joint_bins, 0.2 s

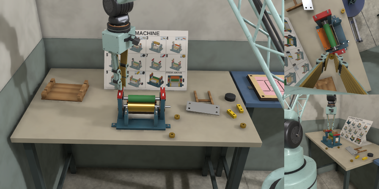R joints 46 37 98 0 45 163, 576 -574 978, 0 0 -100, 49 87 0, 23. Torso joints 98. Base. Camera 468 509 1627, 1 -84 -55, -100 -2 1

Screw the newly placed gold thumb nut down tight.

128 128 128 128 128 100 55 128 128 128 128
